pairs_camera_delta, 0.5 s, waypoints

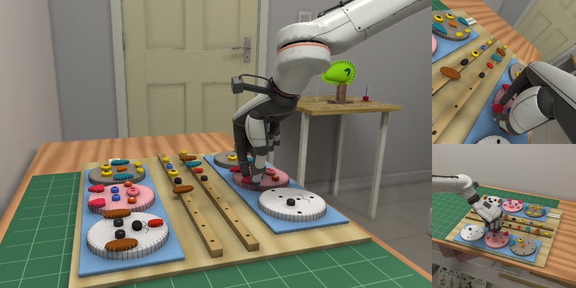R 75 62 793, -1 97 26, -36 -24 90, 8, tips 21 46 177, 22 89 178, 9 62 100, -14 58 89, -30 57 80. Base. Camera 321, 1 -96 -26

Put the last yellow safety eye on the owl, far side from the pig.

position x=+1 y=+0 z=+0 rotation rx=+0.0 ry=+4.0 rz=+1.0 grip=-8 thumb thumb_x=+0 thumb_y=+4 thumb_z=-1 index index_x=+0 index_y=-3 index_z=-1 middle middle_x=+0 middle_y=+0 middle_z=+0 ring ring_x=+0 ring_y=+0 ring_z=+0 little little_x=+0 little_y=+0 little_z=+0
